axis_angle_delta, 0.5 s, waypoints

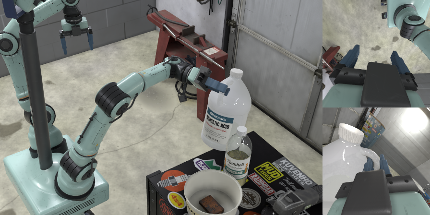R 444 -407 1322, 26 -96 0, -63 -17 76, 22. L 189 171 1303, 0 -1 -100, -95 32 0, 94. Camera -400 -1193 2138, 47 63 -62, 80 -59 0

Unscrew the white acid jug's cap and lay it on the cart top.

right position: -5.2 4.5 1.1; rotation: -0.21 0.37 0.91 25.2; gripper: 0.0
left position: 3.8 -5.3 -0.7; rotation: -0.40 -0.24 -0.89 24.0; gripper: 9.0
